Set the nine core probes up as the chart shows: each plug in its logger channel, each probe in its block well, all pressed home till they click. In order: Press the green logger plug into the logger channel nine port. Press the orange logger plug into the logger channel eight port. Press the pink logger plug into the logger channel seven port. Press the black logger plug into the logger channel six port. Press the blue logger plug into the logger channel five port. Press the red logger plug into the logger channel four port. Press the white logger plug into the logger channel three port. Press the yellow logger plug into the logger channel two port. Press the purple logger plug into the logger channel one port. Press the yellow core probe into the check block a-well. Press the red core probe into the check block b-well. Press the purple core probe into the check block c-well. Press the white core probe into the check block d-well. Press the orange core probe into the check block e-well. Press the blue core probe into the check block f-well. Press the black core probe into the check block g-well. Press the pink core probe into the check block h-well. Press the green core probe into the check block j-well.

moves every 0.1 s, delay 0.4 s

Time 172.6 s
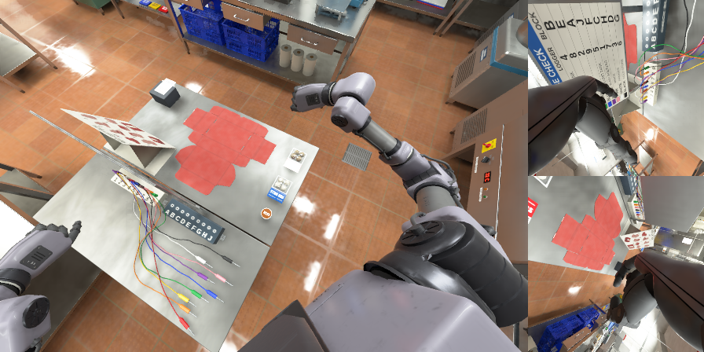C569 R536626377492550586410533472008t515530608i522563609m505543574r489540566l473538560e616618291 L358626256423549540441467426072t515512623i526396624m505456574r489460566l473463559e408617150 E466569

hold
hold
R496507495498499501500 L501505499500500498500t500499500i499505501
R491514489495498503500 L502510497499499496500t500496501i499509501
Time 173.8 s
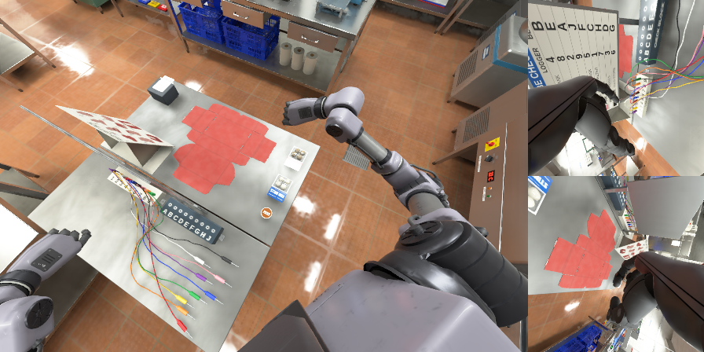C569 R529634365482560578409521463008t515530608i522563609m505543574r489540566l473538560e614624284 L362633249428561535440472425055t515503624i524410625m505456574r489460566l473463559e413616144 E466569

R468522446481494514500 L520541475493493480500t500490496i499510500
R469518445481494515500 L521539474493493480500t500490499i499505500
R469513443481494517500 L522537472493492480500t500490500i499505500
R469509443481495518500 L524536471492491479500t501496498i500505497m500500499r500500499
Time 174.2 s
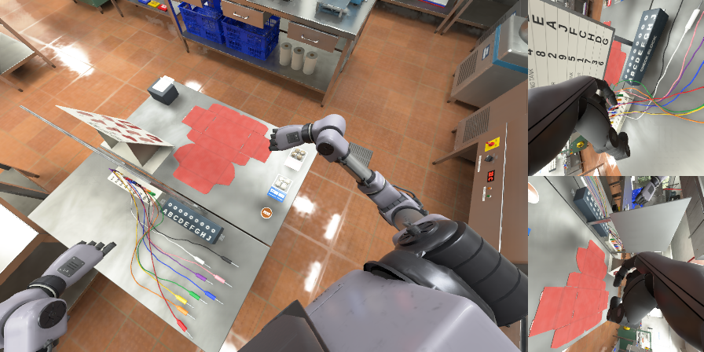C569 R514651341463574556412492453008t515530608i522563609m505543574r489540566l473538560e606637272 L370656239449583521440483421031t515486613i523425610m505456574r489460566l473463559e415616140 E466569

R471504444480496519500 L526534471492491480500t500504500i500502500m500500501r500500499
R471500445479497520500 L527532471492490480500t500503500i500501500m500500501r500501500
R473496448479499521500 L527532470492490480500t499498501r500500501
R475493451479500522500 L527533470492490480500t500496500
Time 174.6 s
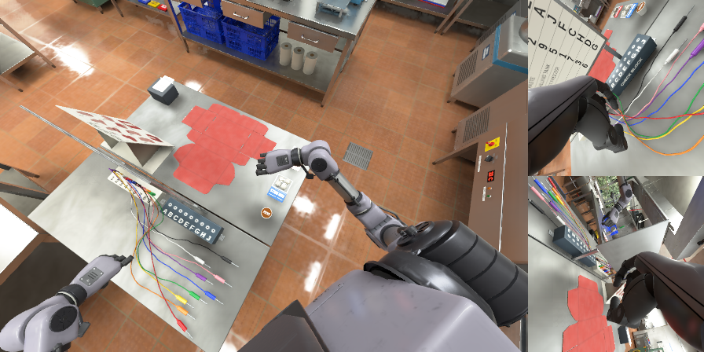C569 R500659316442575531422460452008t515530608i522563609m505543574r489540566l473538560e598645256 L380673227474596508446492416014t515474609i523434610m505456574r489460566l473463559e418616136 E466569

R480492459479503522500 L527534471492490481500t500495500m500500499
R486494467479506522500 L526534473492490483500t501493497i499507497m500500498r500500498l500500499
R491499474479510520500 L523531477493491485500t500499500i500499500m500500499r500500499l500499500
R496505482479513517500 L518524482495493489500t500499500i500501500
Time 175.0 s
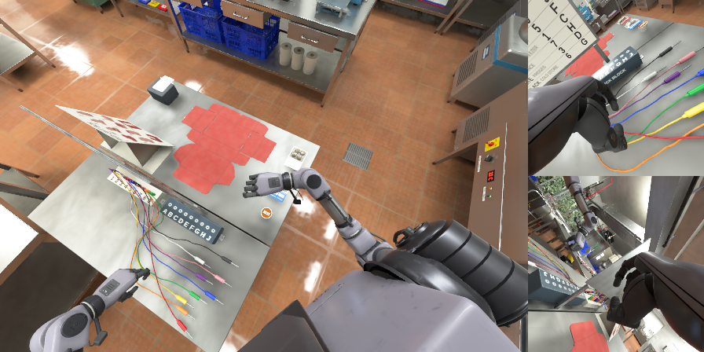C569 R488659295424564511437431464008t515530608i522563609m505543574r489540566l473538560e589649236 L391686216500600496456496410014t516476608i522437609m505457575r489460566l473463559e422617132 E466569

R503516490479516513500 L511517489496495493500t499502501i500496502m500500501r500500501l500500501
R509526496479518509500 L507512492497497495500
R513532499482517504500 L505507496498498497500t500501500
R514531501487513500500 L502504498
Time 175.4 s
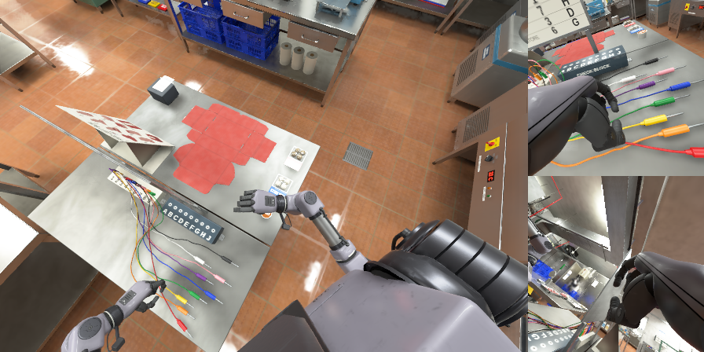C569 R479655276406535502465406498008t515530608i522563609m505543574r489540566l473538560e583648217 L405702202530594486470496405005t516468607i522441608m505456573r489460565l473462559e428622131 E466569

R511524501491509498500
R507515501495505498500 L500500500500500500500
R503507500498503499500 L500500500
hold
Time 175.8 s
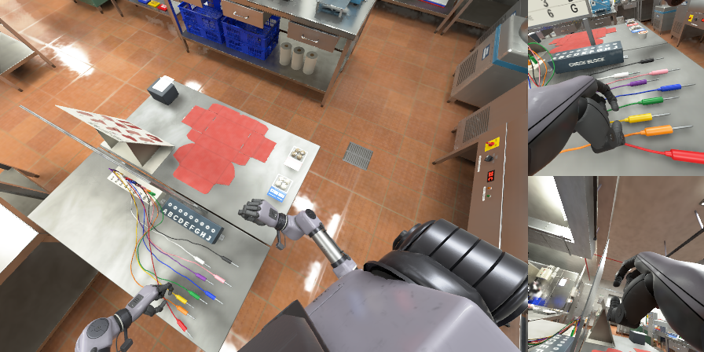C569 R482664274405525517482407532008t515530608i522563609m505543574r489540566l473538560e583644207 L409707198539591484475494403009t515470608i522437610m505456574r489460566l473462560e431625132 E466569

hold
R500500500
hold
hold
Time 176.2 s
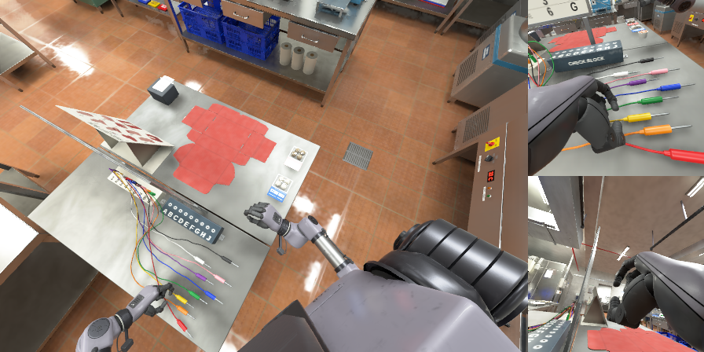C569 R486671275407528523483411542008t515530608i522563609m505543574r489540566l473538560e585643206 L409708198539591484475494403009t516471608i522437610m505456574r489460566l473462560e432625132 E466569

L507502499500498499500
L514504497500497499500
L518506496500496500500
L517506496500496500500
L513509496
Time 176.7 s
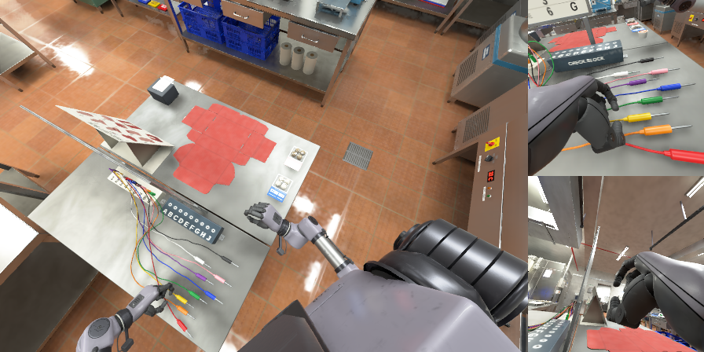C569 R486672275407529524483411542008t515530608i522563609m505543574r489540566l473538560e585642206 L409708198539591484475494403009t516471608i522437610m505456574r489460566l473462560e432626132 E466569

L510512496
L507512497
L503509499
L500506500
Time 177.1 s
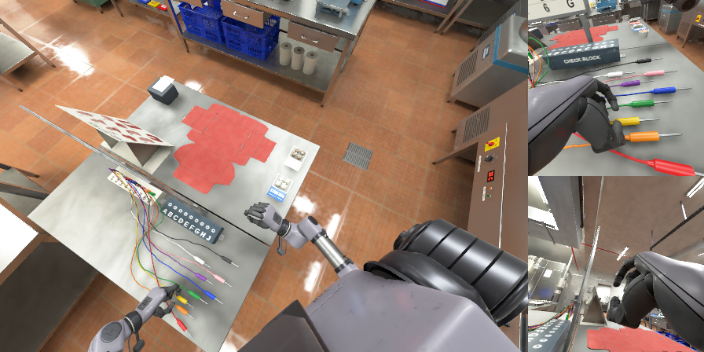C569 R486672275407529524483411542008t515530608i522563609m505543574r489540566l473538560e585642206 L416710196541590486481494402009t516471608i522437610m505456574r489460566l473462560e435625128 E466569

L500504500
hold
hold
hold
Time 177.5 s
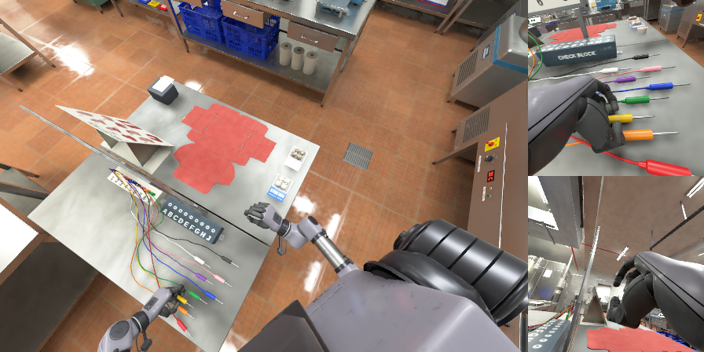C569 R486672275407529524483411542008t515530608i522563609m505543574r489540566l473538560e585642206 L419715196541590486481494402009t516470608i522437610m505456574r489460566l473462560e439628129 E466569

Lt499500501
Lt500498501i500502500
Lt500495501i500505500
Lt500495500
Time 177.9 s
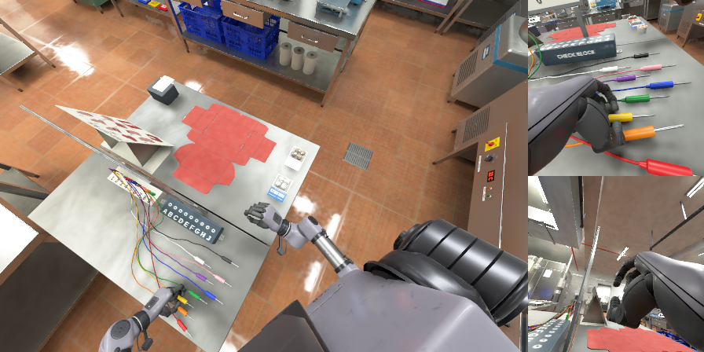C569 R486672275407529524483411542008t515530608i522563609m505543574r489540566l473538560e585643206 L419716195541590486481494402009t516470608i522437610m505456574r489460566l473462560e439629130 E466569

Li500505500
Lt500498500i500505500
Lt500500499i500502499l500500499
Lt501496497i500505496m500500497r500500497l500500498
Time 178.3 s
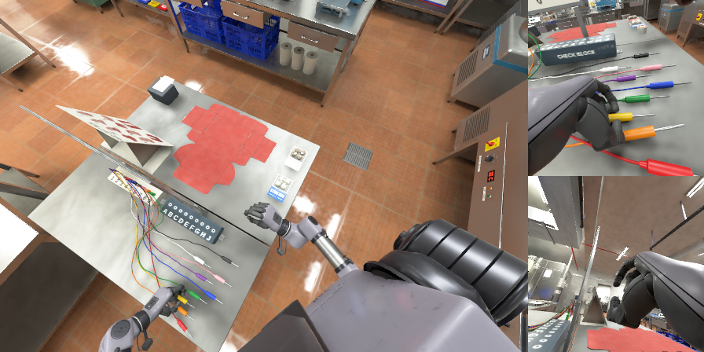C569 R486672275407528524483411542008t515530608i522563609m505543574r489540566l473538560e585643206 L419716195541590486481494402004t516467609i522440610m505456574r489460566l473462560e439629130 E466569

Lt501492495i499508494l500500497
L500500500t501491495m500500497r500500497
L500498500t501491496i499508496m500500497r500500497l500500498
L500496501t501494498i500505498m500500497r500500497l500500498
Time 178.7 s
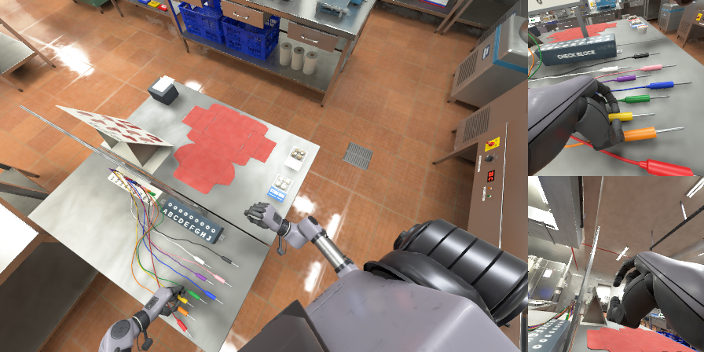C569 R486672275407529524483411542008t515530608i522563609m505543574r489540566l473538560e585643206 L419716196541590486481494402002t516466609i522443610m505456574r489460566l473462560e439629130 E466569

L501495503t501496498i500504498m500500497r500500497l500500498
L503495505m500500497r500500497l500500498
L504499505m500500497l500499498
L503504505m500500497r500499498l500499498
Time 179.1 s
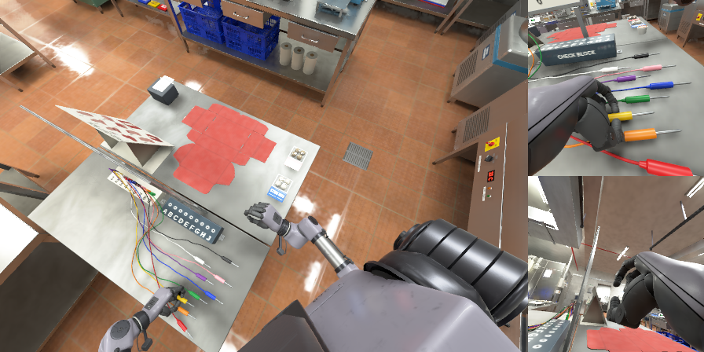C569 R486672275407529524483411542008t515530608i522563609m505543574r489540566l473538560e585643206 L419715195541590486481494402002t516466608i522443609m505456570r489460562l473462556e439628130 E466569

L502506503
L500504502m500499498r500499499l500499498
hold
Lr500499499l500499499
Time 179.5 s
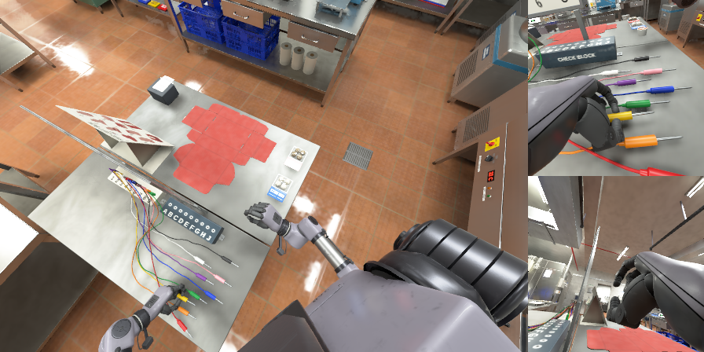C569 R486672275407529524483411542008t515530608i522563609m505543574r489540566l473538560e585643206 L420714197541590486481494402002t516466608i522443609m505456567r489460559l473462554e440628129 E466569

hold
hold
Lm500500501r500500501
Lt500499499i500500499m500501504r500501504l500501503
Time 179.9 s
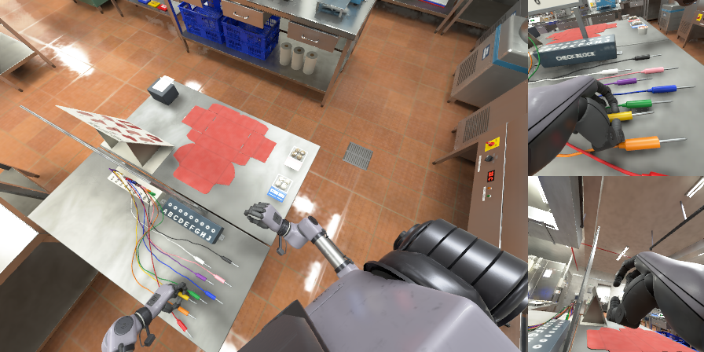C569 R486672275407529524483411542008t515530608i522563609m505543574r489540566l473538560e585642206 L420715198541590486481494402002t516466608i522443609m505455564r488459557l472461552e441630131 E466569

Lt500503500i501495500m500500506r500500506l501502507
Lt500504500i501494500m500500506r500500507
Lt500504501i501494501m500500506r500501505l500501505
Li500497501m500501505r500502504
Li500499500r500501502
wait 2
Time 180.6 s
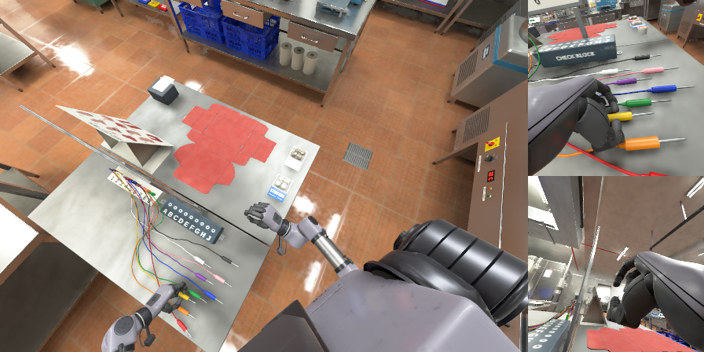C569 R486672275407529524483411542008t515530608i522563609m505543574r489540566l473538560e585643206 L420716198541590486481494402006t516468608i522439609m505456570r488458562l473462557e441630131 E466569

L500499500
L500496500
L500492500
L500490500
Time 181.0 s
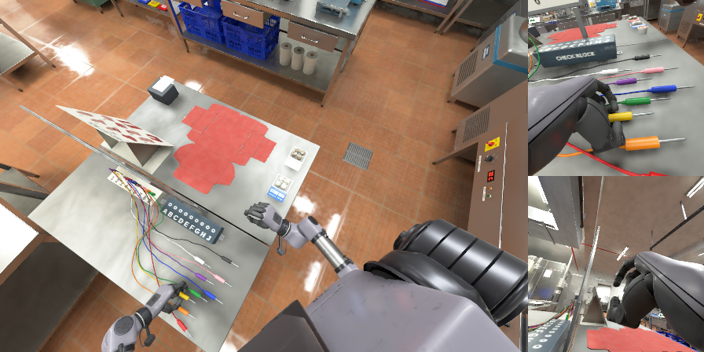C569 R486672275407529524483411542008t515530608i522563609m505543574r489540566l473538560e585643206 L420715198541590486481494402009t516471609i522437609m505457574r489460566l473463560e441630131 E466569

L499491500
L497492502
L493490504500501500500
L488489506500502500500
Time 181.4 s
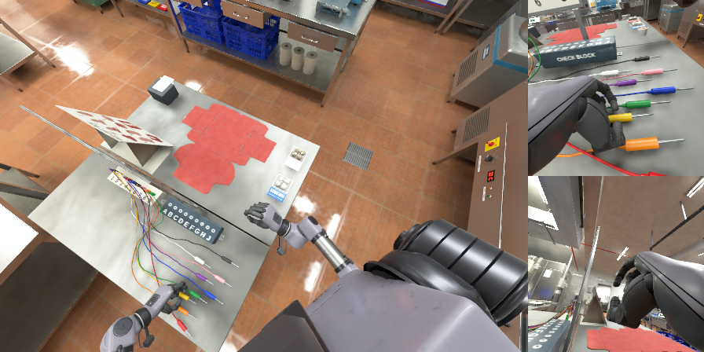C569 R486672275407529524483411542008t515530608i522563609m505543574r489540566l473538560e585643206 L420714198541590486481494402009t516471609i522437609m505457574r489460566l473463560e440629130 E466569

L485491508500503500500
L486495508500503500500
L490498506500503500500
L494500504
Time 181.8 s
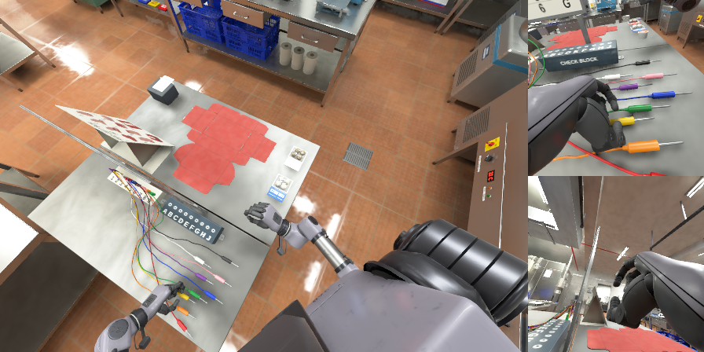C569 R486672275407529524483411542008t515530608i522563609m505543574r489540566l473538560e585642206 L419710199541590486480494402009t516471609i522437609m505457574r489460566l473463560e437626129 E466569

L497501502500501500500
hold
hold
hold
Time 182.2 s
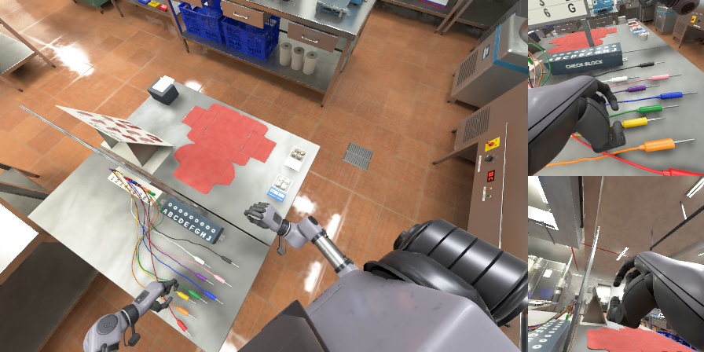C569 R486672275407529524483411542008t515530608i522563609m505543574r489540566l473538560e585643206 L413707202540590484476494403009t516471609i522437609m505457574r489460566l473463560e434627133 E466569

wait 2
L509507495500497500500
L518514491500495500500
L519516490
L512514494
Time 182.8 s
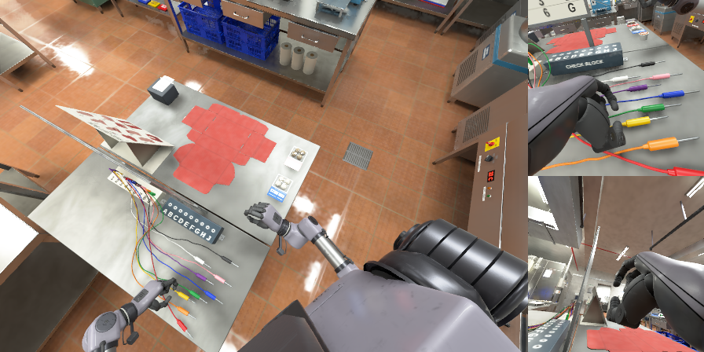C569 R486672275407529524483411542008t515530608i522563609m505543574r489540566l473538560e585643206 L412707202540590484475494403009t516471609i522437609m505457574r489460566l473463560e434628134 E466569

L505511498
L502509499
L501507499
L500504500
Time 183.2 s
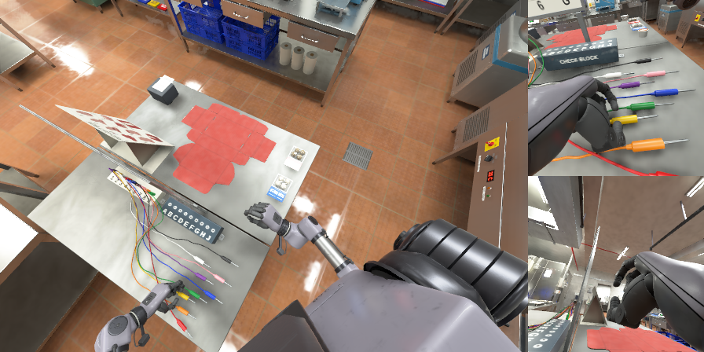C569 R486672275407529524483411542008t515530608i522563609m505543574r489540566l473538560e585642206 L419713199541590486480494402009t516471609i522437609m505457574r489460566l473463560e438629131 E466569

hold
Lt500499500
Lt499499500i500501501
hold
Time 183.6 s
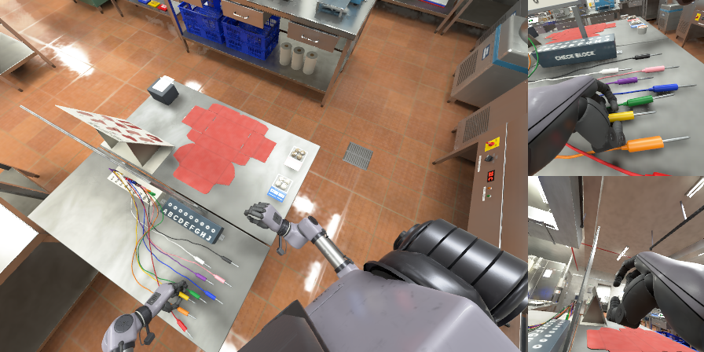C569 R486672275407529524483411542008t515530608i522563609m505543574r489540566l473538560e585643206 L420716199541590486480494402009t516471609i522437609m505457574r489460566l473463560e441631132 E466569

hold
hold
Li500502500
Lt500496500i500505500
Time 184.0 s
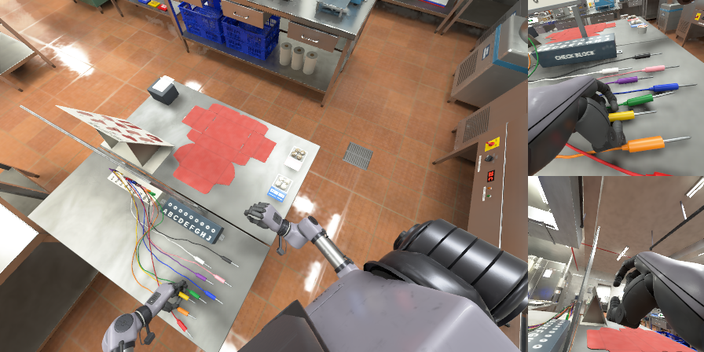C569 R486672275407529524483411542008t515530608i522563609m505543574r489540566l473538560e585643206 L420716199541590486479494402008t516470608i522437610m505457574r489460566l473463560e441631133 E466569

Li499506499
Lt500496500i499506499
Lt500500499i500502499
Lt501490495i499511494m500500498r500500498l500500498
